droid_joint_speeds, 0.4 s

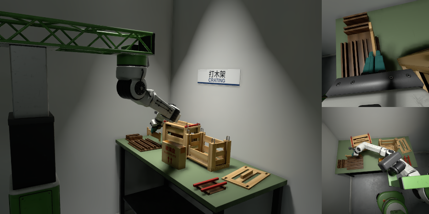R joints -16 63 -76 46 -95 48 -41, 779 561 909, 0 62 -79, 100 1 1, 7. Torso joints 494. Base. Camera -131 -1000 1355, 53 84 -14, 85 -53 3

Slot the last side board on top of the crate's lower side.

[0.04, 0.01, -0.02, 0.07, -0.02, 0.02, 0.05, 1.00, 0.000, 0.000, 0.000, 0.000]
